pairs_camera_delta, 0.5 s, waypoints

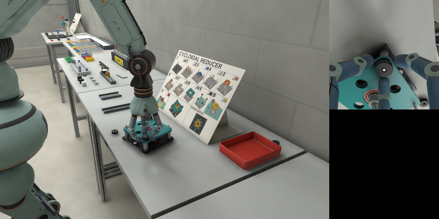R -66 89 851, 0 91 42, -94 -14 31, 35, tips 0 -26 147, 22 13 146, -22 12 146. Base. Camera 1305, 0 -91 -42

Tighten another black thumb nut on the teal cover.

position x=+0 y=+1 z=+0 rotation rx=+0.0 ry=+8.7 rz=+4.0 grip=-11 thumb thumb_x=+0 thumb_y=+7 thumb_z=+0 index index_x=-5 index_y=-3 index_z=+0 middle middle_x=+5 middle_y=-3 middle_z=+0 | base forward=+0 left=+0 turn_left=+0.0
